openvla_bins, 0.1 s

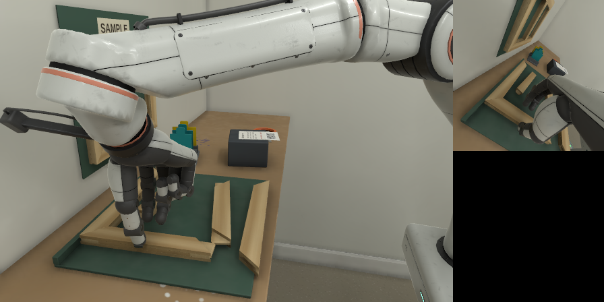R -132 120 525, -2 93 37, 17 -36 92, 42, tips 21 35 177, 34 97 178, 9 98 178, -14 57 85, -31 57 77. Base. Camera 1148, 2 -94 -35

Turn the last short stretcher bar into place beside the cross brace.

133 125 132 128 109 121 77 128 128 128 128 128 128 128 128 128 128 128 128 128 128 128 128 128 128
